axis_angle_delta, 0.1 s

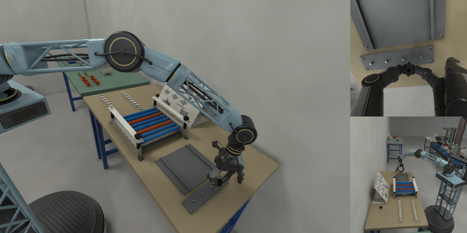R 425 -810 913, -6 4 -100, 83 -56 -7, 24, tips 0 -24 175, 30 103 174, 0 23 178, -30 99 174. Base. Camera -107 -816 1519, 76 37 -53, 49 -87 10

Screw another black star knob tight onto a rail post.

position: 0.4 4.1 1.8; rotation: 0.31 0.09 0.95 1.6; gripper: 0.9; thumb: 0.0 2.2 -0.9; index: 0.0 0.5 -0.4; middle: 0.0 -3.6 -1.7; ring: 0.0 -0.3 0.1
base: 0.0 0.0 0.0
